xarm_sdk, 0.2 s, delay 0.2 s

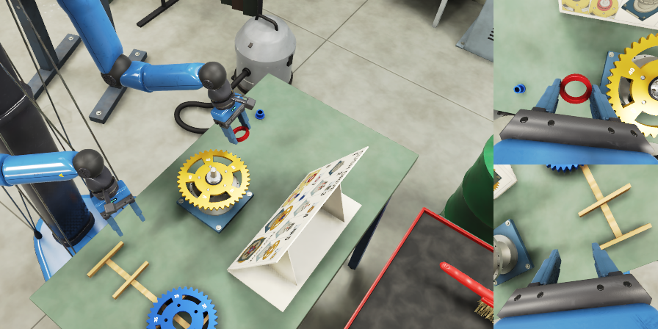R 414 -96 968, 42 -6 -91, -40 -91 -13, 60. L 533 299 1025, 34 6 -94, -11 -99 -10, 55. Base. Camera 1013 -506 2179, -28 50 -82, 86 51 1
right.set_servo_cartesian([414.1, -95.8, 968.0, -171.9, -23.8, -27.0])
right.set_gripper_position(546)
left.set_servo_cartesian([532.6, 299.5, 1025.5, -173.6, -19.0, -8.4])
left.set_gripper_position(499)
base.move(0.0, 0.0, 0.0)

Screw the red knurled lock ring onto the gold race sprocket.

right.set_servo_cartesian([413.5, -95.6, 968.4, -171.9, -23.8, -27.0])
left.set_servo_cartesian([504.5, 229.5, 1056.9, -173.8, -18.8, -18.3])
left.set_gripper_position(409)
base.move(0.0, -0.1, 0.0)
